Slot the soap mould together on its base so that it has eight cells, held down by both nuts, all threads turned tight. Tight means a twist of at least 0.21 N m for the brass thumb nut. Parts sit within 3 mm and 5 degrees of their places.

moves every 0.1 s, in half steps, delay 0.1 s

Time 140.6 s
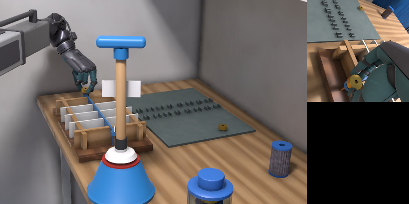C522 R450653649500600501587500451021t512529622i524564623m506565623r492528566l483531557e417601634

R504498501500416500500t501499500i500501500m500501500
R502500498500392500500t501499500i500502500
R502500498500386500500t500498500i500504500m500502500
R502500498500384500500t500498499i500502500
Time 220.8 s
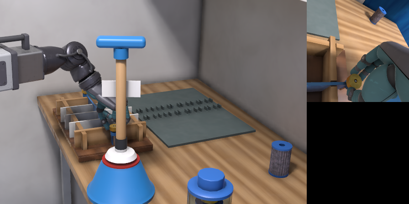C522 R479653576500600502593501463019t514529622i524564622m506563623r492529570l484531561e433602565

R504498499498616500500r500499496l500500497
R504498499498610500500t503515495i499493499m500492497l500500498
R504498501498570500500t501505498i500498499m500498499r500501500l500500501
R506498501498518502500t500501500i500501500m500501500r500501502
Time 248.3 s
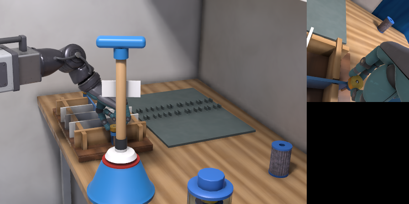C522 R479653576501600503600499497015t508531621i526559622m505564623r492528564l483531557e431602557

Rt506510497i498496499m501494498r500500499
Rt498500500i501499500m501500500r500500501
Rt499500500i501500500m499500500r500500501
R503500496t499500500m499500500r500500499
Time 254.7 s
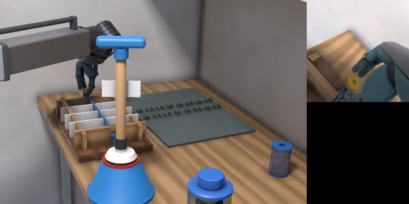C522 R450652649499600500440500580036t515522622i524572623m506573623r492531578l482532570e453601611

Rt500505500i500493500m500495500
Rt499504500i500493499m500495500
Rt499504500i500493499m500495500
Rt500499500i500499500m500495500
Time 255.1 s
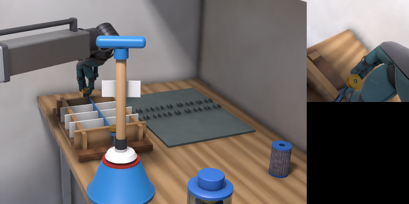C522 R450653649499600501440499580024t515527622i524565623m506567623r492531578l482532570e453602610

R500500498500504500500t500499500m500495500
R500500498500534500500t500504499i499497500m500499500
R502500498500570500500t501513497i499493499m500495498r500499497l501500498
R502500498500590500500t502520494i499490498m499492496r500499496l501499496
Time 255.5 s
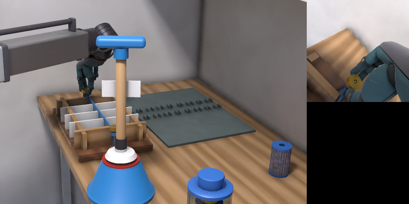C522 R450653649499600500454499589022t514527622i524564623m506564624r492531578l482532570e448602606

R500498498500596500500t504524491i498488497m499488494r500499496l502499496
R500498498502596498500i498488497r500499496l502499496
R500498498502596498500t505524491i498487496m500488495r500499496l502500496
R500498500502596498500r500499496l501499496
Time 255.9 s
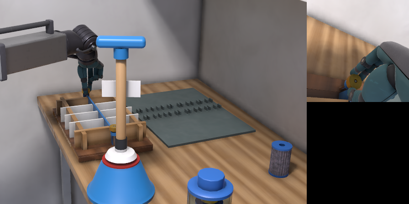C522 R450653649499600500511500599019t513529622i524563623m506563623r492530574l483531566e435602601

R500498500500594498500r500499496l501499496
R500496500500584498500r500499496l500499496
R502496500500572498500
R502496502502564498500t506523491i497487497r500499496
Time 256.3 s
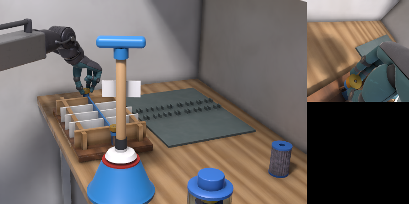C522 R450653649499600500568500573019t513529622i525563623m507563623r492529570l484530560e420602605

R502496502500562498500t506524491r500499496l500501498
R502496502500562498500
R502496502500562498500
R502496502500562498500t507525491r500500497
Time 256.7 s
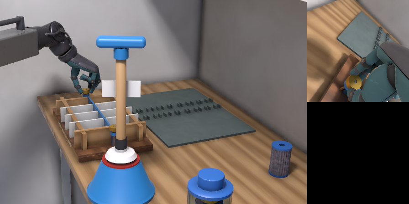C522 R450653649500600500593500536019t513528622i524562623m507562623r492528566l483531557e413602613

R502496502500562500500
R502496502500562500500
R502496502500562500500
R502496502500562498500
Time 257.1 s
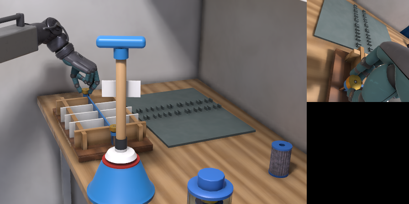C522 R450653649500600500600500493019t513528622i524562623m507562623r492528565l483531557e411602624

R502496502500562498500
R504496503500562500500t509525490r500501498
R504496503500560500500t507521493i498491498m499491497r500501499
R504496503500540500500t503508498i499496499m500497499
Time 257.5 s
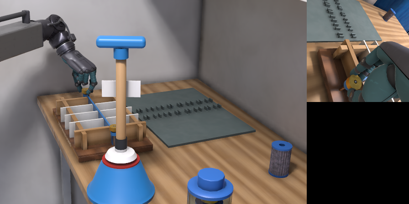C522 R450654649501600500588499452019t512528622i524562623m507562623r492528564l483531557e413602636

R502496502500510500500t500499500i500501500m500500499r500499500
R502496500500462500500m500500499r500499500
R502498500500418500500t501499500i500501500m500500499
R500498498498392500500m500501500
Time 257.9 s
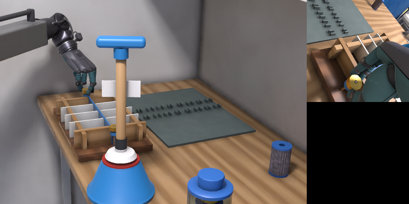C522 R450653649501600500584500446022t512526622i524564623m506564623r493528565l483531557e414602638

R500500498500384500500t500498500i500502500m500502500
R500500500500384500500t501495500i500507500m500507500r500500503l500500502
R500500498500384500500t501496500i500508499m500507500r499500503l500499506
R500500498502384500500t502499500i500505500m500504500r499502507l499501507
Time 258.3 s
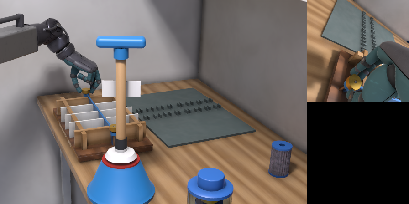C522 R450653649500600499598500522027t513525622i524566623m506567623r493528565l483531557e412602617

R502500498502384502500i500501500r499502506l500500507
R502500498502384502500t501502500l500501508
R504500499502384502500r500501503l500501506
R504498499502384502500r500501503l500502505
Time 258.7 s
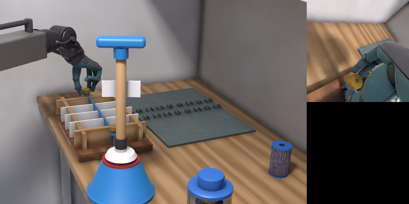C522 R450653649500600499550501587033t514523622i524571623m506571623r492530573l482531565e424602603

R502498498502382502500t501503500i500497500m500499500r500501503l500501504
R502498498501382504500t501506500i500493500m500495500
R502498500501388504500i500493500
R504498501501424504500t500506500i500493499m500495500
